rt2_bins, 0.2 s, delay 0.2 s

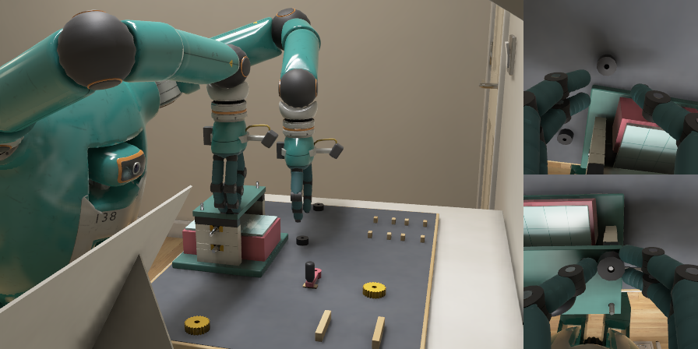R 397 -9 941, 0 0 -100, 18 -98 0, 20, tips 0 -20 146, 12 16 146, -12 17 146. L 458 150 886, 1 0 -100, 27 -96 0, 35, tips 0 27 146, 12 -26 147, -12 -26 147. Base. Camera 898 -932 1285, -42 87 -27, 90 43 -2

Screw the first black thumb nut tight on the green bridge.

0 128 129 132 128 128 128 208 128 128 128 128 129 128 128 128 128 128 128 128 128 128 128 184 128 128 128 128 128 128 128 128 128 128 128 128
